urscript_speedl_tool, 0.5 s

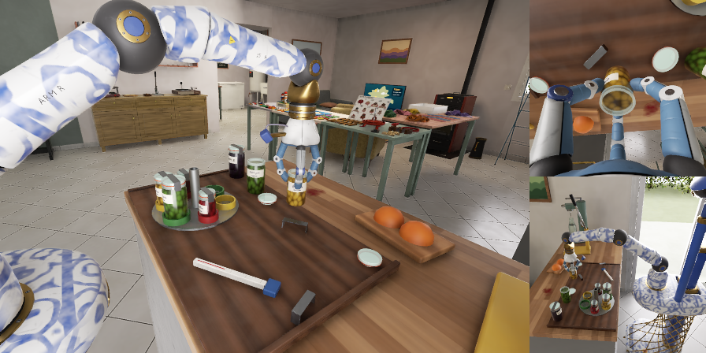R 86 247 593, 1 100 0, 5 0 100, 42, tips 0 -30 146, 25 14 146, -25 15 146. Base. Camera 366, 1 38 93, 100 -3 0

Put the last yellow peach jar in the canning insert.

speedl(in_tool([0.138, 0.026, -0.001, -0.01, 0.00, 0.65]), a=5)
rq_move(206)
set_thumb([0.000, 0.000, 0.000])
set_index([0.000, 0.000, 0.000])
set_middle([0.000, 0.000, 0.000])
set_base([0.000, 0.000, 0.000])
